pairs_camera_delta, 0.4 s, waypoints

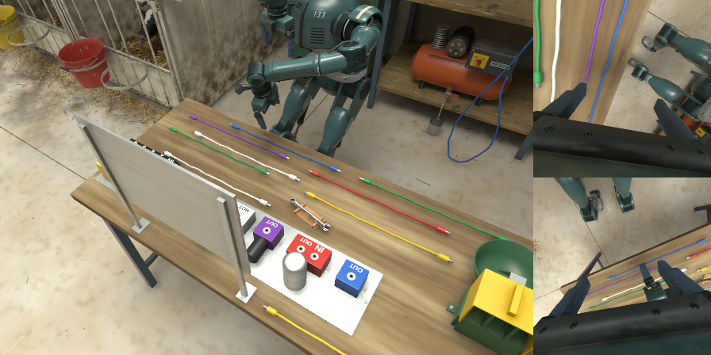R 42 -463 1370, 6 65 76, 70 52 -50, 110. L 13 -236 1419, 22 46 86, 41 -84 35, 110. Base. Camera 1889, -6 -65 -76

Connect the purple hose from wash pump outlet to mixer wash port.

R: position x=+0 y=+0 z=+0 | L: position x=+31 y=+37 z=-92 rotation rx=-22.9 ry=+16.9 rz=+0.3
